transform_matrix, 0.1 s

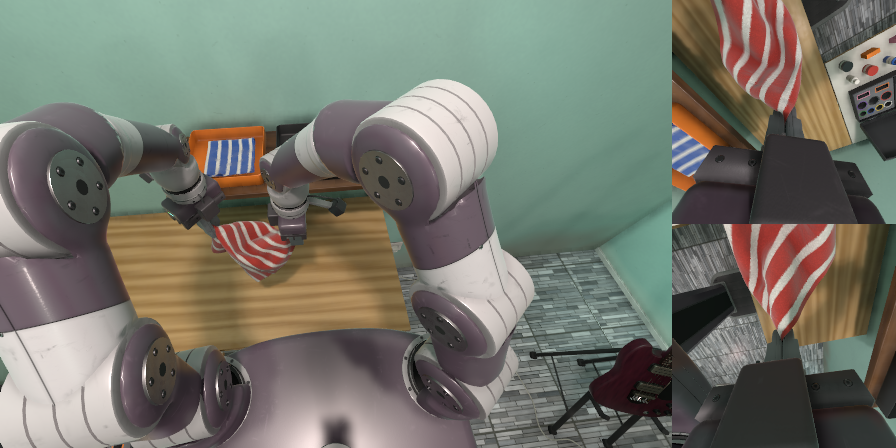R 358 46 1156, 3 3 -100, 100 -1 3, 5. L 382 224 1183, -1 0 -100, -76 65 1, 6. Base. Head -6 56. Camera 12 -6 1714, 56 -6 -83, -10 -99 0
right matrix: 0.006 0.999 0.034 0.358 1.000 -0.007 0.029 0.046 0.029 0.033 -0.999 1.156; gripper: 0.005
left matrix: -0.645 -0.764 -0.009 0.382 -0.764 0.645 0.000 0.224 0.006 0.007 -1.000 1.183; gripper: 0.006
base: 0.000 0.000 0.000
head: -0.101 0.978

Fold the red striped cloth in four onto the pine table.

right matrix: 0.006 0.999 0.033 0.358 1.000 -0.007 0.029 0.046 0.029 0.033 -0.999 1.165; gripper: 0.003
left matrix: -0.645 -0.764 -0.010 0.382 -0.764 0.645 0.000 0.224 0.006 0.007 -1.000 1.192; gripper: 0.002
base: 0.000 0.000 -0.001
head: -0.099 0.978
